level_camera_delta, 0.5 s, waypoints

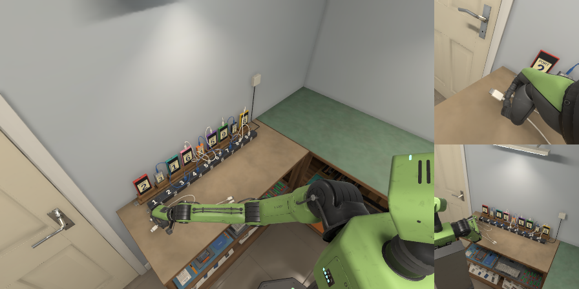R -298 998 463, -27 96 -9, -81 -18 57, 0, tips 17 38 107, 19 52 108, 7 45 63, -10 43 56. Base. Camera 1041, -2 72 70, 100 3 0

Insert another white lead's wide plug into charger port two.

R528474486552448517500t503518488i504483487m500500500r500500500 B500500500
